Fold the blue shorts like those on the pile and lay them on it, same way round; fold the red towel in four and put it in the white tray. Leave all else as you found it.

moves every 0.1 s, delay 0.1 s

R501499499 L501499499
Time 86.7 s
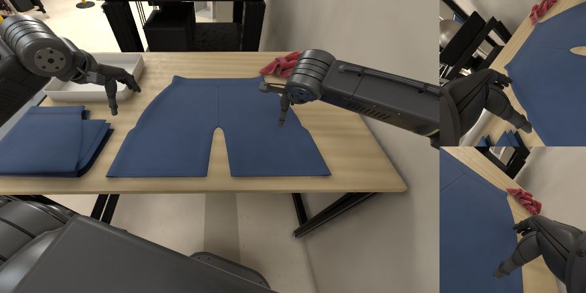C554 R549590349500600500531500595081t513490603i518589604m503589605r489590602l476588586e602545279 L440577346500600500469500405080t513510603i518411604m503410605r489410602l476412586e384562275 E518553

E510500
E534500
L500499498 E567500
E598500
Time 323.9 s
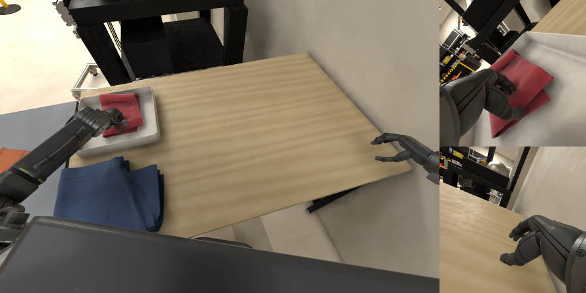C559 R628623324460586531492463593037t513515605i517564606m504564606r489564602l477566592e621588222 L404642363496599512527513405037t513485604i518436606m503436605r490436602l477434592e390588264 E508558

Li500501499r500499500
L500501499
L500501499t500497500i500504499m500503500r500503501l500504500
L500502499t500495500i500504500m500505500r500504501l500506500
Lr500504500
Lt500496500i500504501m500505500r500505500l500505500
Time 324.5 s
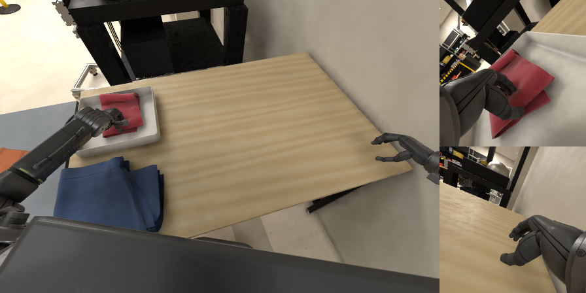C559 R628623324460586531492463592037t513515605i517564606m504564606r489564602l477566592e621588222 L404642363496599512527513405033t513484604i518438605m503438605r490437602l477437592e390588264 E508558

L500503499t500496500m500505500r500505500l500505500
Lt500496500i500504500m500505500r500505500l500505500
Lt500496500i500506500m500505500r500505500l500505500
Lt500496500i500506500m500505500r500506500l500505500
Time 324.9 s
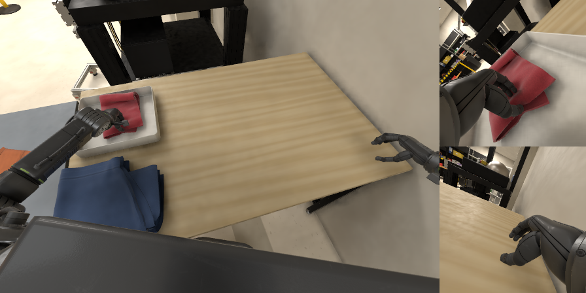C559 R628623324460586531492463592037t513515605i517564606m504564606r489564602l477566592e621588222 L404642363496599513527513405025t513479604i518441606m503442605r490442602l477444592e390588264 E508558

Lt500495500i500506500m500505500r500506500l500505500
Li500507500m500505500r500506500l500505500
Lt500495500i500507500m500505500r500506499l500505500
Lt500494500i500508499m500505500r500507499l500505500
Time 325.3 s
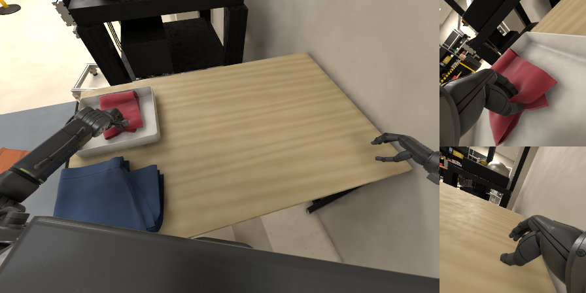C559 R628623324460586531492463592037t513515605i517564606m504564606r489564602l477566592e621588222 L404642363496599513527513405017t513476605i518446606m503446605r489448603l477450592e390588264 E508558

Lt500493500i500509499m500506500r500506499l500505500
Lt500492500i500505499m500506500r500506500l500505500
Lt500497499m500507499r500506500l501505500
Lt501485496i500511497m501505498l501502500
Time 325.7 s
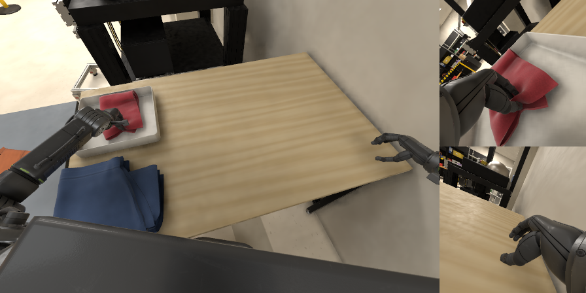C559 R628623324460586531492463592037t513515605i517564606m504564606r489564602l477566592e621588222 L404642363496599513527513405013t513475606i518449607m503449606r489454603l476456592e390588264 E508558

L499504498t503471488i499519493m501509495r500505499
Lt505460479i498524489m501512494
L500503498t505460477i498524488
Lt505461478r502507497
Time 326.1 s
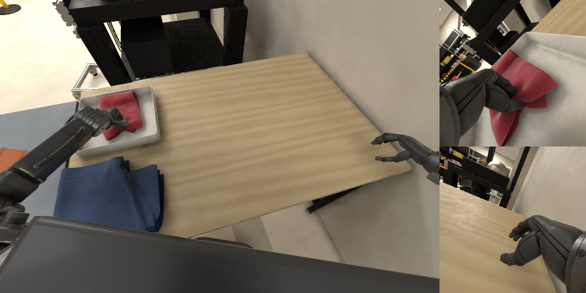C559 R628623324460586531492463592037t513515605i517564606m504564606r489564602l477566592e621588222 L404641363496599513527513405007t513471605i519452606m504451606r488456603l477458592e390588264 E508558

hold
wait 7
L499500499
L499496500499499500500
L498490501
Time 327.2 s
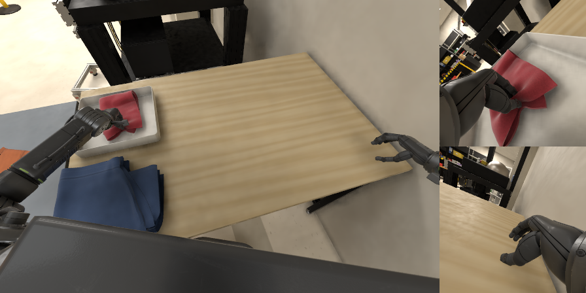C559 R628623324460586531492463592037t513515605i517564606m504564606r489564602l477566592e621588222 L404641363496599512527513404007t513471605i517452606m503451606r489457603l477458592e390587264 E508558

L498485501l500501500
L498481501
L499480501r501506497
L499480502501500500500
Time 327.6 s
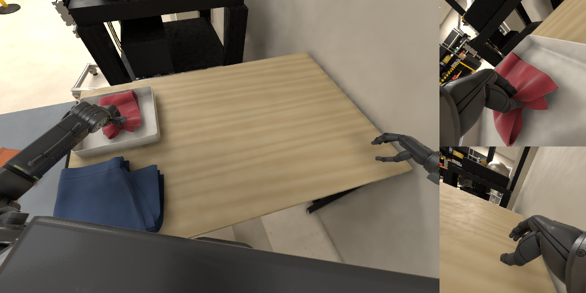C559 R628623324460586531492463593037t513515605i517564606m504564606r489564602l477566592e621588222 L404637363496599512527512405006t513471605i517452606m503451606r489458603l477458592e389586264 E508558

L499480503
L499480503502500500500
L499480502
L499480502502500500500
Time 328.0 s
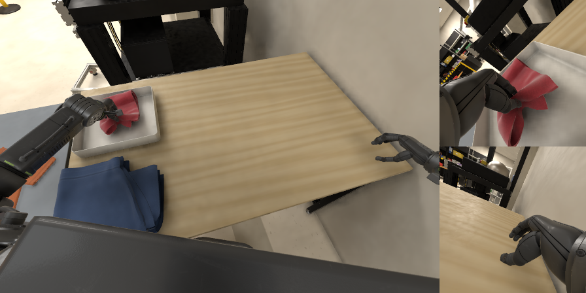C559 R628623324460586531492463593037t513515605i517564606m504564606r489564602l477566592e621588222 L404630365496599513527513405006t513471605i517452606m503451606r489459602l477459592e388583265 E508558

L498480503
L499482503502500501500
L499484503
L499487502
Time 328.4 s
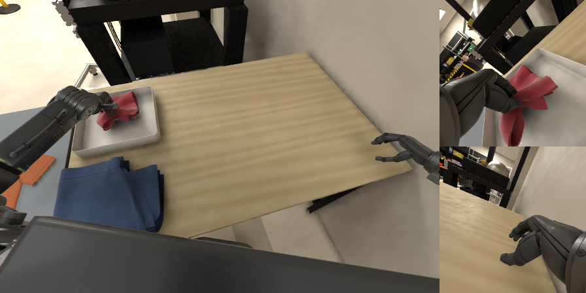C559 R628623324460586531492463593037t513515605i517564606m504564606r489564602l477566592e621588222 L403623366495599515527516405006t513470605i517452606m503451606r489459602l477459592e387580265 E508558

L499489501501500500500
hold
hold
hold
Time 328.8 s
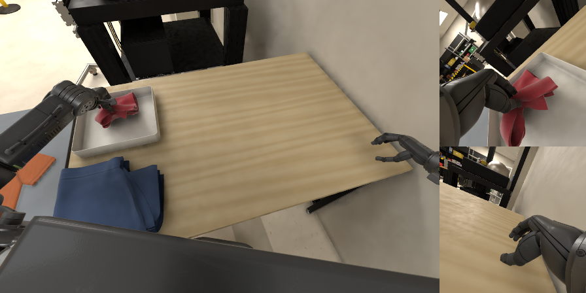C559 R628623324460586531492463592037t513515605i517564606m504564606r489564602l477566592e621588222 L403620367495599516527517405006t513470605i517452606m503451606r489459602l477459592e386579266 E508558

hold
L500500496
L501502493
L503504490
L504506487
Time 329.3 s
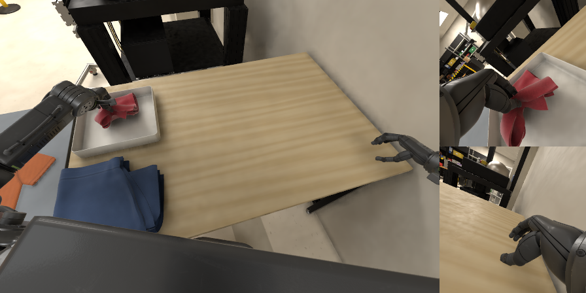C559 R628623324460586531492463593037t513515605i517564606m504564606r489564602l477566592e621588222 L403620366495599516527517405006t513470605i517452606m503451606r489459602l477459592e386579264 E508558

L504507486
L504508486
L503509486
L503509487
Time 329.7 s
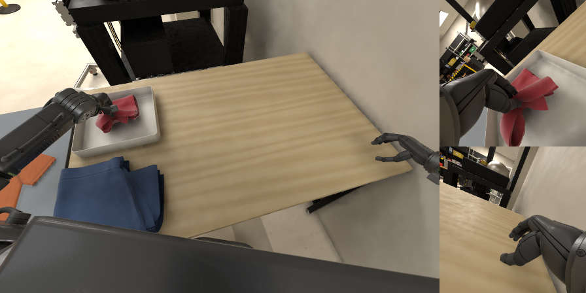C559 R628623324460586531492463592037t513515605i517564606m504564606r489564602l477566592e621588222 L405623362495599516527517405006t513470605i517452606m503451606r489459602l477459592e385578262 E508558

L503509487
L503510488
L503511488
L502512488
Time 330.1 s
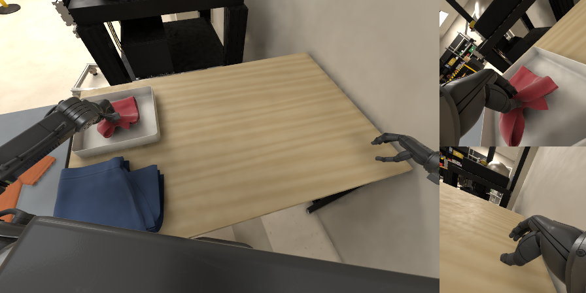C559 R628623324460586531492463593037t513515605i517564606m504564606r489564602l477566592e621588222 L406627357495599516527517405006t513470605i517452606m503451606r489459602l477459592e384578258 E508558

L502511489499500499500
L502510490
L502508493
L501506494e500500499
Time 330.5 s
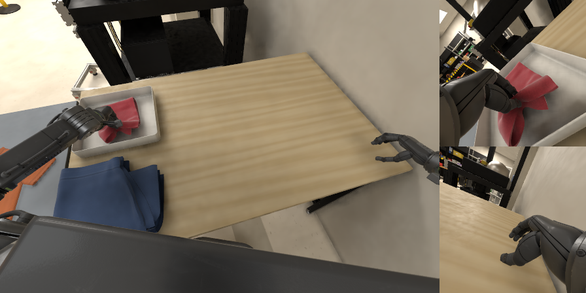C559 R628623324460586531492463592037t513515605i517564606m504564606r489564602l477566592e621588222 L407631354496599515527516405006t513470605i517452606m503451606r489459602l477459592e384579256 E508558

L500504496e500499501
hold
hold
hold
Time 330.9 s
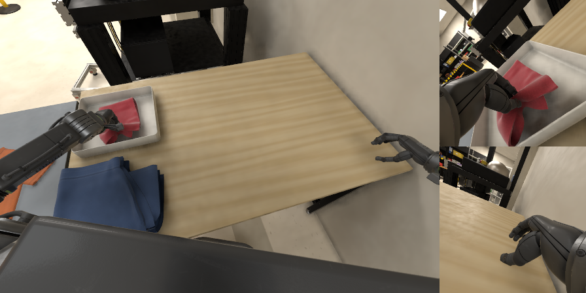C559 R628623324460586531492463592037t513515605i517564606m504564606r489564602l477566592e621588222 L407632353496599515527516405006t513470605i517452606m503451606r489459602l477459592e383579256 E508558

L500501499
L500503500499500500500
L500506500
L500508500
L500509501499500500500
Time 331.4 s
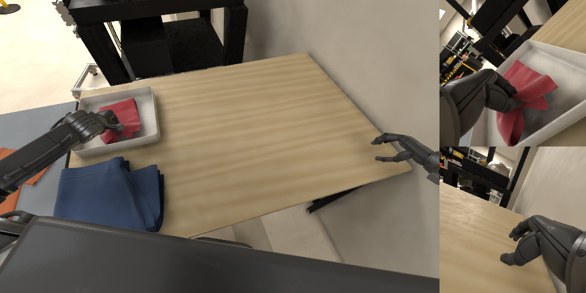C559 R628623324460586531492463593037t513515605i517564606m504564606r489564602l477566592e621588222 L407634353496599514527515405006t513470605i517452606m503451606r489459602l477459592e384580257 E508558

L500510501
L499510501499500500500
L499510501498500500500
L499509502498500499500
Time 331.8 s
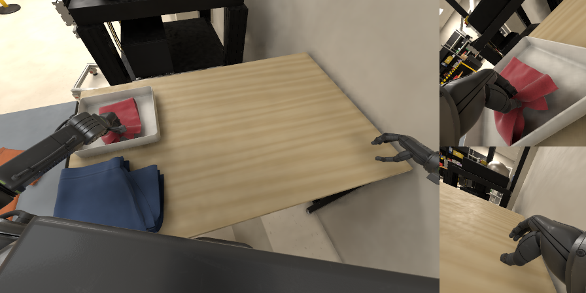C559 R628623324460586531492463593037t513515605i517564606m504564606r489564602l477566592e621588222 L407637354496599513527514405006t513471605i517452606m503451606r489459602l477459592e385582257 E508558

L499508502498500499500
L499507501
L499505501499500500500
hold
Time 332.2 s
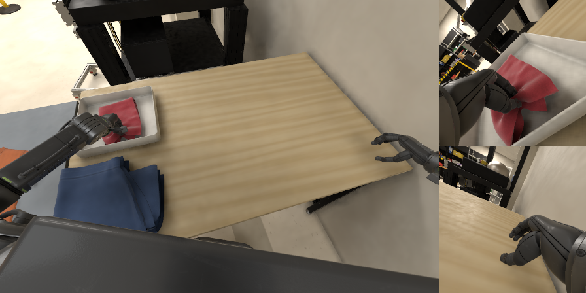C559 R628623324460586531492463592037t513515605i517564606m504564606r489564602l477566592e621588222 L407640354497599511527511404006t513471605i517452606m503451606r489460602l477459592e386584258 E508558

hold
hold
L499501499t504466482i499520491m501510495r501502499l499498500
Lt502483493i500506497m500500498r500493500l498491501
Lt500506499i500489499m500489499r499483501l498480501
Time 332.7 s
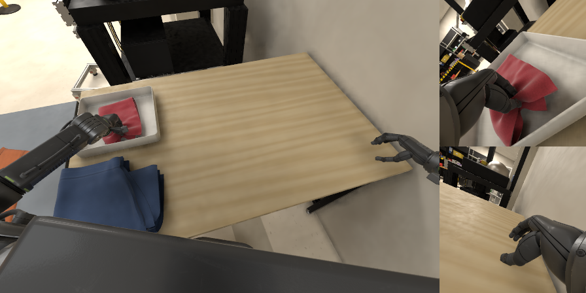C559 R628623324460586531492463592037t513515605i517564606m504564606r489564602l477566592e621588222 L407640355497599510527511404007t513471605i518452606m504451606r490459602l477458592e387584259 E508558

Lt499514500i500485500m499486500r500480500l500482500
Lt499517500i500485499m500486500r501484500l501487499
Lt500514500i500488499m500490500r501490499l501493499
Lt500505499i500492498m500493499r500495500l501495499
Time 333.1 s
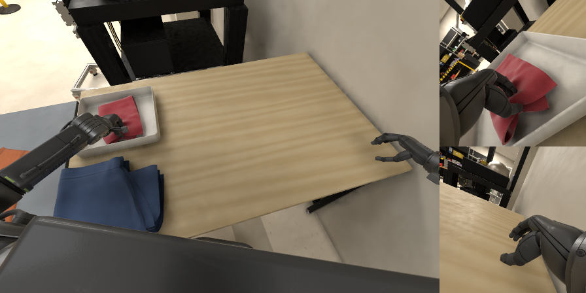C559 R628623324460586531492463593037t513515605i517564606m504564606r489564602l477566592e621588222 L407641355497599510527511404030t512481605i518439606m503438605r489441602l476439592e387584259 E508558

Lt501500500m500496500
Lt500498500
Li500503501m500500501l500499500
Li500504501m500501500
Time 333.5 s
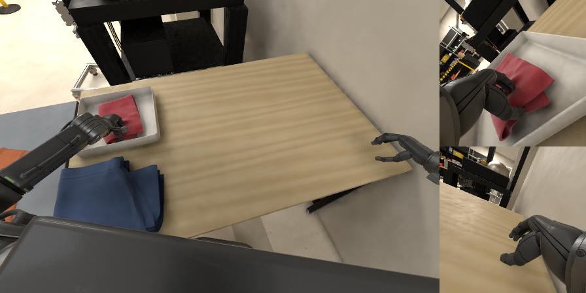C559 R628623324460586531492463592037t513515605i517564606m504564606r489564602l477566592e621588222 L407641355497599510527511404041t513486604i518431604m503432605r489436602l477434591e387584259 E508558

Lt500496500i500502501m500499500r500502500l500501500
Lt501485498i500506500m500503500l500502500
Lt502476493i499511498m500506499
Lt502477493i499513498m500508499r500502500l500503500
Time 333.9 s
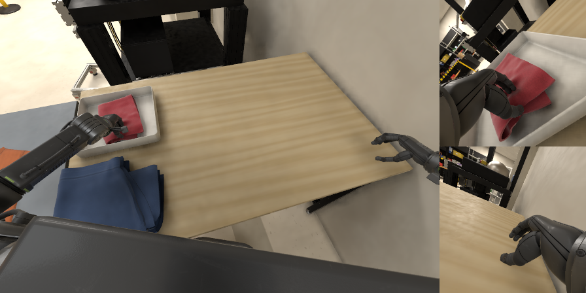C559 R628623324460586531492463592037t513515605i517564606m504564606r489564602l477566592e621588222 L407641355497599510527511404023t514473603i518439605m503435605r490437602l477436591e387584259 E508558

Lt501490497i500507499r500504500l500505500
Lt499501502r500506500l500506500
Lt499505502i500502500m500502500
Lt499505502i500501500r500504500l500503500
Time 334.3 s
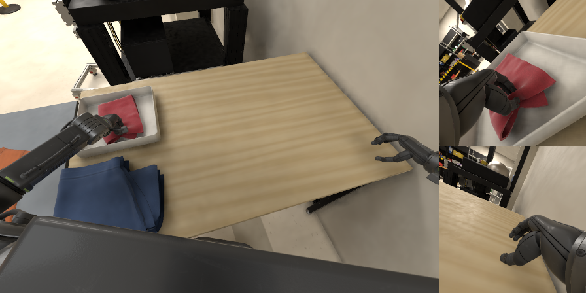C559 R628623324460586531492463592037t513515605i517564606m504564606r489564602l477566592e621588222 L407641355497599510527511404013t514467602i517443604m503440604r490443602l477441591e387584259 E508558

Lt499505502i500499501m500501501l500502500
Lt499504502m500500501r500502500
Lt500503501l500501500
Lr500502500l500502500
Lm500501500
Lt500501500
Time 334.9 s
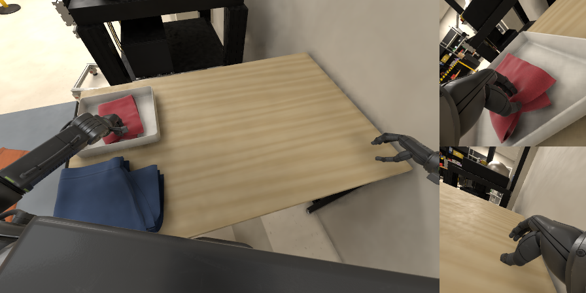C559 R628623324460586531492463592037t513515605i517564606m504564606r489564602l477566592e621588222 L407641355497599510527511404019t513474604i517443605m503441605r490446602l476445591e387584259 E508558

L500498499t500502500i500499500m500499500r500499500l500499500
L500494499t500507501i500495500m500496500r500494500l500494501
L500489499499500499500t500512501i500492500m500493500r500488500l500490500
L500485499t500513500i500491500m500493500r500488500l501490500
L500482498t500509500l501491500
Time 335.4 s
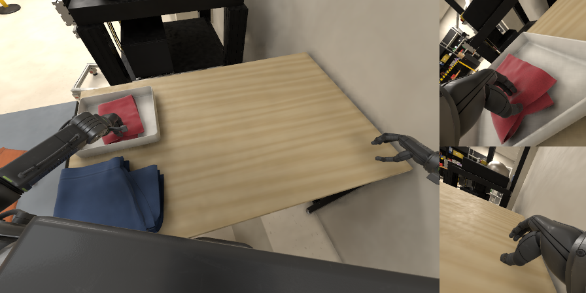C559 R628623324460586531492463592037t513515605i517564606m504564606r489564602l477566592e621588222 L407638354497599510527510404033t513482605i517437605m503436605r489438602l476438592e386582259 E508558

L500480497l500495500
L500480497501500500500
L501480497
L503480497502500500500
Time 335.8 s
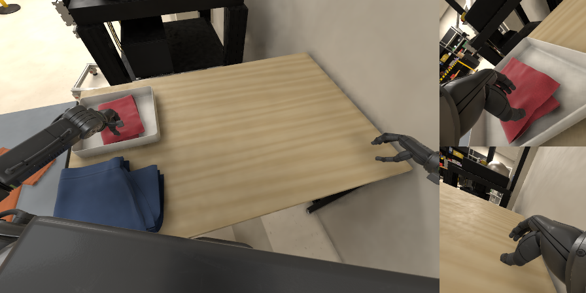C559 R628623324460586531492463592037t513515605i517564606m504564606r489564602l477566592e621588222 L407632354497599510527510404043t513489604i517433605m503433605r489433602l477431592e383578258 E508558

L504481496
L505482495
L506483495501500500500
L505485496
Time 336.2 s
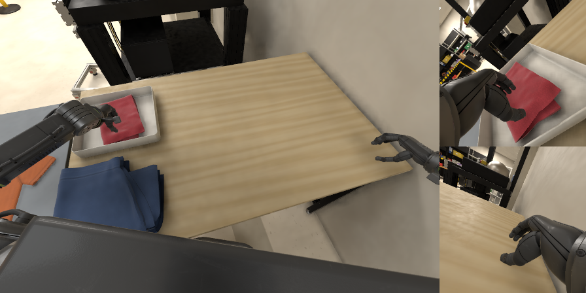C559 R628623324460586531492463593037t513515605i517564606m504564606r489564602l477566592e621588222 L408626353497599511527512404043t513489604i517433605m503433605r489433602l477431592e382575258 E508558

L504488496501500501500
L503492497
hold
hold
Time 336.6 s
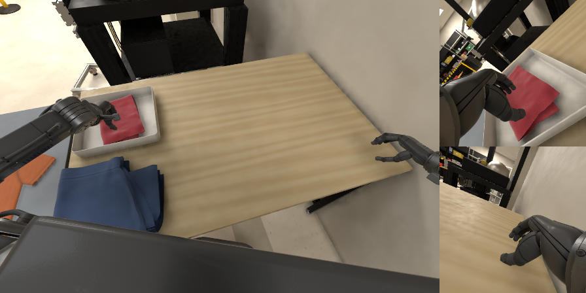C559 R628623324460586531492463593037t513515605i517564606m504564606r489564602l477566592e621588222 L410622352496599513527513405043t513489604i517433605m503433605r489433602l477431592e381573258 E508558

hold
hold
Rt500495500i500505500m499504500r500505500l500504500 L508496499501500500500t500505500i500495500m500494500r500495500l500495500
Rt500490500i500510500m499510500r500510500l500508500 L517492498t500511500i500489500m500489500r500489500l500491499
Rt500485500i500515500m500515500r500515500l500511499 L529487498502500500500t500516500i500487500m500484500r500484500l500488497
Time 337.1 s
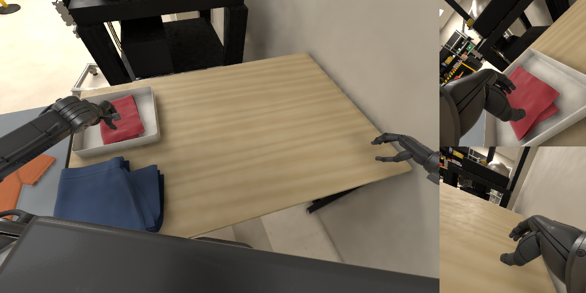C559 R628623324460586531492463592038t513514605i517565606m504565606r489565602l477567592e621588222 L411621352496599513527513405045t513489604i517432605m503432605r489432602l477430592e381573258 E508558

Rt500483499i500517499m500517499r500516500l500512497 L537485497502500500500t500517499i500483499m500483500r500484500l500488495
Rt500483498i500514499m500516500r500514500l501511496 L542485497502500500500t500512499m500487500
Rl500510495 L544486497502500500500m500493500r500493499l500494497
Ri500505499r500506500 L544488496502500500500e518520520
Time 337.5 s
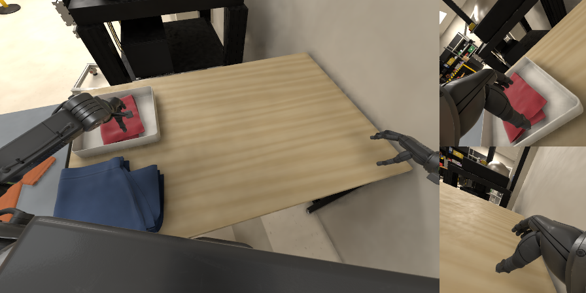C559 R628623324460586531492463593081t513493604i517586605m503586606r489586603l477583589e621588222 L424616351496599515527516405080t513509604i518411604m503411605r489413603l476415587e386582263 E508558

L545490496502500500500e513505527
L542492496502501500500t500501500l500499499e503481533
L537495496e497459539
L531496496e496445541
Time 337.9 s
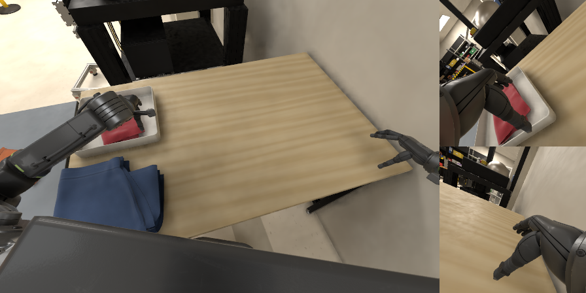C559 R628623324460586531492463593081t513489603i517589604m503589606r489590603l477588586e621588222 L438613351495598517527518405080t513510603i518411604m503410605r489410602l476413586e389582270 E508558

L527497496e501440542
L525497495500499499500e507440541
L525497495e516440542
L531497494500500500500e528439546
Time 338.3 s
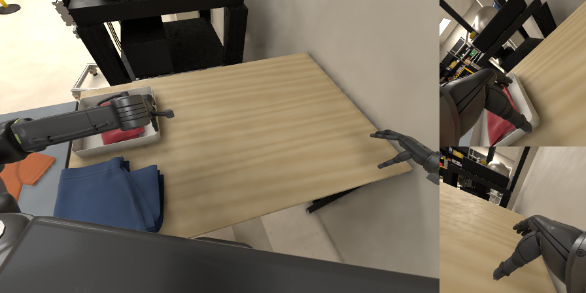C559 R628623324460586531492463593081t513489603i517589604m503589606r489590603l476588586e621588222 L451612350496598519527519406080t513511603i518411604m503410605r489410602l477415587e391559288 E508558

Re500500500 L536497494500500501500e541437549
L537496495501500501500e548441545
L534496495e550451537
L528497496501499501500e546463528
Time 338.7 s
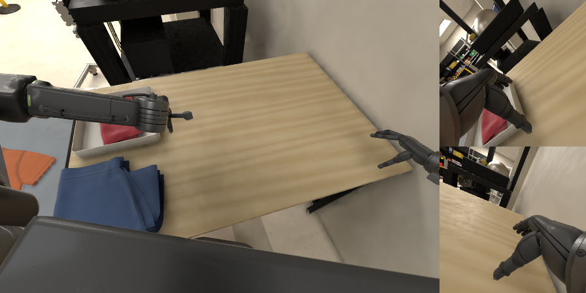C559 R628623324460586531492463593081t513489603i517589604m503589606r489590603l476588586e621588222 L463612348496598520527520406080t513511603i518411604m503410605r489410602l477415587e406540304 E508558

L522498496e538476520
L514499497e525487512
hold
hold
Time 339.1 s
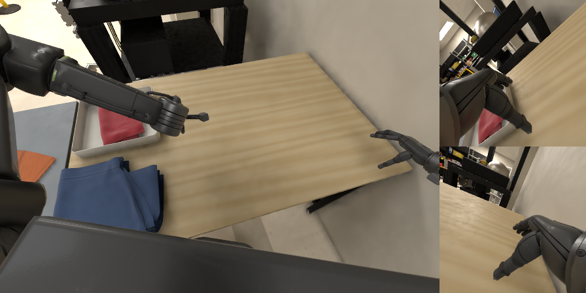C559 R628623324460586531492463593081t513489603i517589604m503589606r489590603l476588586e620588222 L470611347495598521527521406080t513511603i518411604m503410605r489410602l477415587e414534309 E508558

hold
hold
hold
hold
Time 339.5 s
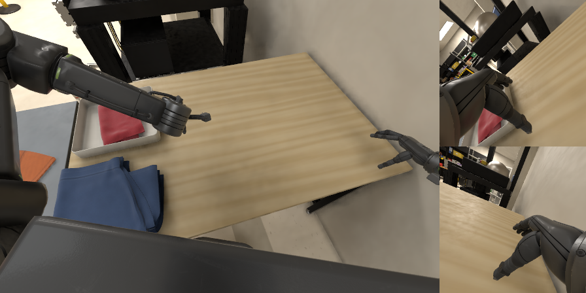C559 R628623324460586531492463592081t513489603i517589604m503589606r489590603l476588586e621588222 L471611347495598520527521406080t513511603i518411604m503410605r489410602l477415587e416533309 E508558

hold
hold
hold
hold
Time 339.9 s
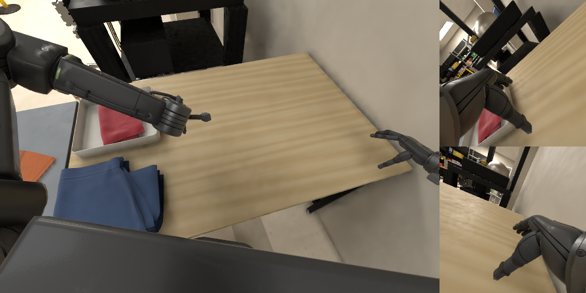C559 R628623324460586531492463592081t513489603i517589604m503589606r489590603l476588586e621588222 L471611347495598520527521406080t513511603i518411604m503410605r489410602l477415587e416533309 E508558

done
